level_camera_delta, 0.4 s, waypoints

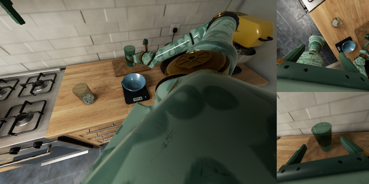R -23 378 607, -45 36 82, 87 0 48, 110. L -277 60 179, 0 100 0, 51 0 86, 110. Camera 1456, 0 81 59, 100 0 0

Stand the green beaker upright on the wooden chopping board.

done
